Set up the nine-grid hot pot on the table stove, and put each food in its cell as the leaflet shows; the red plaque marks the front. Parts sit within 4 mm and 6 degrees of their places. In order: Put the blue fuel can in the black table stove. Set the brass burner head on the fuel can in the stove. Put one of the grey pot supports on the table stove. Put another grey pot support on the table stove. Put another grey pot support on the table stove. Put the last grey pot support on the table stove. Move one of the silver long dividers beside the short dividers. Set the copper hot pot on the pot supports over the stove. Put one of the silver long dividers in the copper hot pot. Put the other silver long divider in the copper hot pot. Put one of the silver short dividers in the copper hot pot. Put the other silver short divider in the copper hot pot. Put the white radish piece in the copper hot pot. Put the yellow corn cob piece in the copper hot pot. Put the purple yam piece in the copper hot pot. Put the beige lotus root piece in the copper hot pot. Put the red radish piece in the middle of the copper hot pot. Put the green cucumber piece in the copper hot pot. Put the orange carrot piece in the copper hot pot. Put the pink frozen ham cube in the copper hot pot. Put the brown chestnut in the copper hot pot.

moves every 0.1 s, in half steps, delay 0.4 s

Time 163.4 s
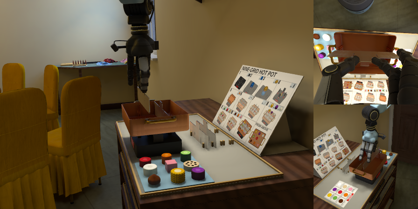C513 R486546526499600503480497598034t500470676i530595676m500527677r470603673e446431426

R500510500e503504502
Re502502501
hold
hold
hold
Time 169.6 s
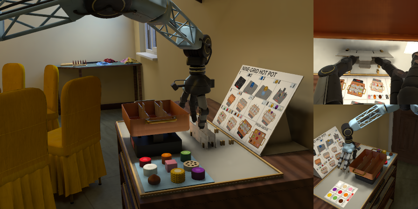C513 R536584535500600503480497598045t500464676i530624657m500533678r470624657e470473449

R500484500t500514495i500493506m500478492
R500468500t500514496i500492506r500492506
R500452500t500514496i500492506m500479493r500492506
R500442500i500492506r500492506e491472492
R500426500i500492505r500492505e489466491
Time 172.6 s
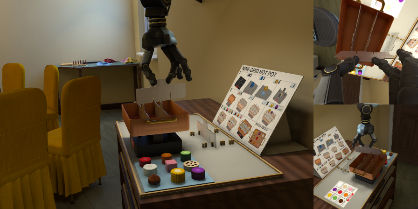C513 R499539518503600501594497533034t500470675i530595676m500527677r470595676e436414437

R497516501
hold
hold
hold
hold
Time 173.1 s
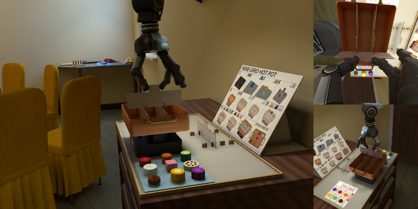C513 R496545517503600501598497520034t500470675i530595676m500527677r470595676e436413439

hold
R500498500
R500502500e503506495
R502512501
R500518500503502499500
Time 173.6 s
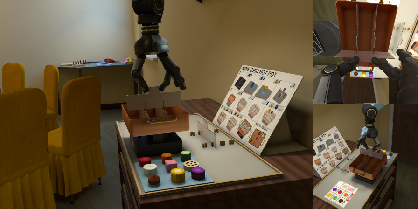C513 R496545517502600501598497521034t500470675i530595676m500527677r470595676e435413439

R499522502
R498526499
R500536500
R502542501
R500542500e522524503
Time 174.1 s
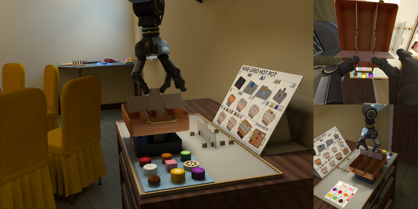C513 R496548517503600502598497520034t500470675i530595676m500527677r470595676e437415439

R499536502
R498530499
R499520502
hold
hold
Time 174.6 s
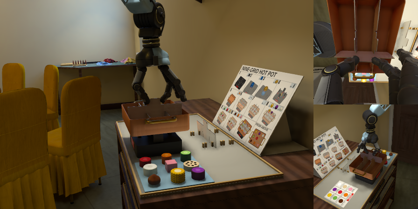C513 R496558517502600502598497520034t500470675i530595676m500527677r470595676e442420440

R500498500
hold
hold
Rt500507498m500489497
Rt500501500m500499500
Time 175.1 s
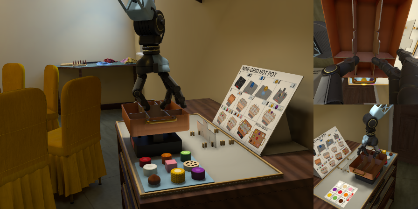C513 R496561517503600502598497520034t500470675i530595676m500527677r470595676e443421441

Rt500499500m500501500
hold
R500500500t500499500
Rm500501500
Rt500495500i500502499m500505500r500502499
Rt500494500i500515492m500507500r500515492
Ri500517491m500505500r500517491
Rt500498500i500516490r500516490
Rt500499500i500515489m500501500r500515489
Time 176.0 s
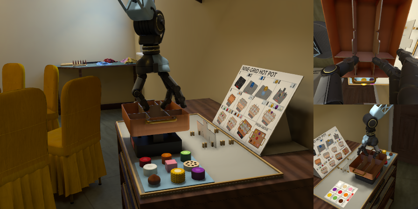C513 R496561517503600502598497520041t500466676i530595676m500530678r470595676e443421441

R500486500500498500500t500496500i500513490m500504500r500513490
R502466501500496500500t500493500m500508500
R517452507498482499500t500490500i500505496m500511500
R536452514497466501500t500488500m500511500r500502498e508512488
R553466521497452501500t500490500m500509500e525534490
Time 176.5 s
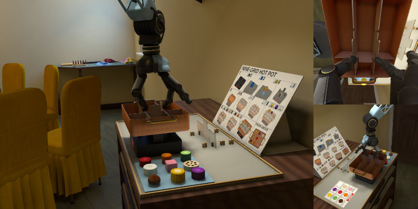C513 R496560517503600502598497521054t500460676i530621659m500537678r470622659e443420440

R560482522496446499500e535544497
R560494525497442498500e538550504
R559502527498442496500e539552506
R558508524498444496500e538552508
R558508524498444496500
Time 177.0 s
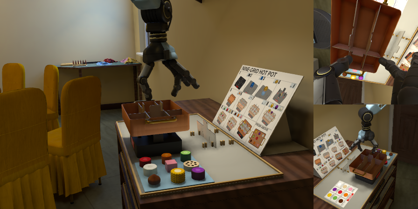C513 R505551521502600501587497549079t500448676i530625657m500550678r470624657e445424439

R560512525498444496500
R560514525498444496500
R558516524499444494500e532556514
R557518526499444494500e529558510
R560526522501444496500
